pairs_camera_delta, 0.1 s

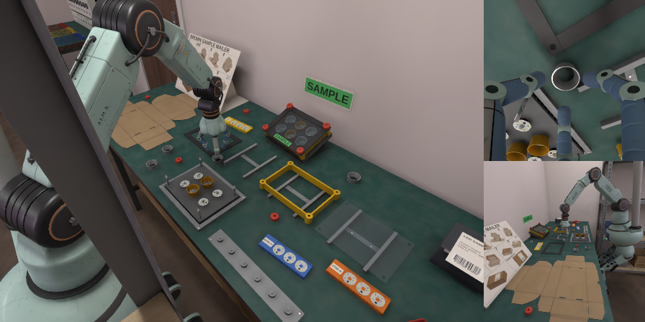R -97 -44 1031, 4 75 66, 95 18 -27, 49, tips 0 -33 147, 28 16 147, -28 16 146. Base. Camera 694, -4 -76 -65

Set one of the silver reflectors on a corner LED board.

position x=+0 y=+1 z=+1 rotation rx=+0.1 ry=+0.1 rz=+0.0 thumb thumb_x=+0 thumb_y=+0 thumb_z=+0 index index_x=+1 index_y=+0 index_z=+0 middle middle_x=-1 middle_y=+1 middle_z=+0
